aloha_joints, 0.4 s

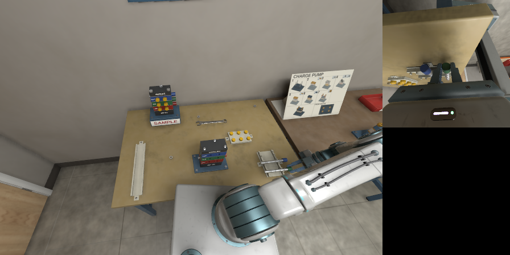R joints 70 67 13 80 1 71 -161, 315 -378 28, -10 63 -77, -99 -16 -1, 21. Torso joints 605. Base. Camera -3 152 808, 59 2 -80, 3 -100 0
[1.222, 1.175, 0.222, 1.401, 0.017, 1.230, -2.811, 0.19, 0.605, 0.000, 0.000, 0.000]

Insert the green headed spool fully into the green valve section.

[1.207, 1.023, 0.256, 1.568, 0.043, 1.207, -2.764, 0.00, 0.605, 0.000, 0.000, -0.001]
